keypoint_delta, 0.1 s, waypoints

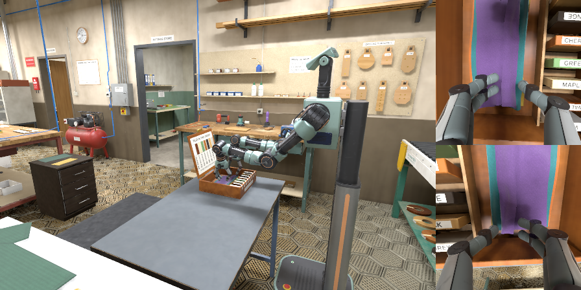R 112 599 1615, -6 99 -9, -90 -2 43, 32, tips 0 -25 145, 12 24 147, -12 24 147. L 34 585 1460, 10 96 26, 90 2 -43, 32, tips 0 25 145, 12 -24 147, -12 -24 147. Base. Camera 1458, 0 24 97, 100 0 0

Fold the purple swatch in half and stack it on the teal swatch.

R500500499504500499496500503t500499500i500501500m500501500 L500500500504500498496500502t500500500i500499500m500500500 B500500500
